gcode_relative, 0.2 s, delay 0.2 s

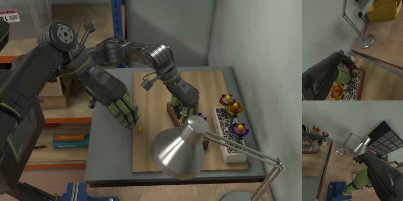R 401 -50 396, 0 0 -100, 97 -25 0, 96, tips 15 -12 123, 21 106 124, 4 106 125, -13 107 122, -28 104 102. L 575 140 189, -1 -1 -100, -93 37 1, 8, tips 15 -35 124, 24 -58 125, 6 -57 125, -11 -43 56, -22 -42 51. Base. Camera 567 -610 998, -9 71 -70, 99 13 0

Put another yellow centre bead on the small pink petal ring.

T2 G91 G1 X14.0 Y9.7 Z-0.3 A0.0 B-0.1 C-0.5 S0.0
